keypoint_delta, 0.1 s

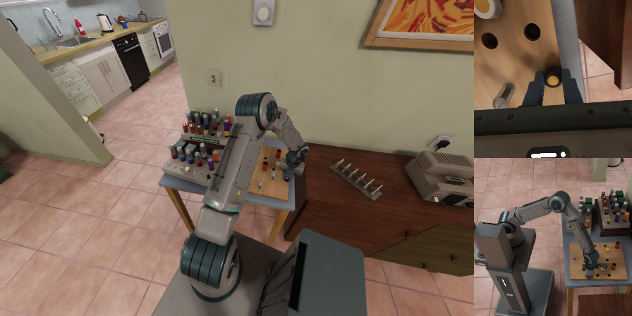R 266 733 538, 0 100 0, 94 0 -35, 24. Base. Head -67 47. Camera 772, 0 73 68, 100 0 0

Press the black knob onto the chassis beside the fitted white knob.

R492472500523500492478500509 B500500500 E500500
